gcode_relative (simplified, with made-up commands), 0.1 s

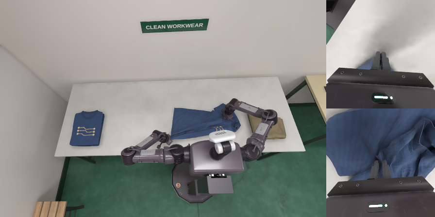R 495 -262 21, 0 0 -100, -93 -37 0, 9. L 282 279 47, 18 -18 -97, 71 71 0, 4. Base. Camera -136 266 1554, 44 3 -90, -1 -100 -4

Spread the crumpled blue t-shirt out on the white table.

T1 G91 G1 X0.3 Y-0.3 Z-0.1 A0.0 B0.0 C0.0 S0.0
T2 G91 G1 X0.0 Y0.0 Z0.0 A0.0 B0.0 C0.0 S0.7
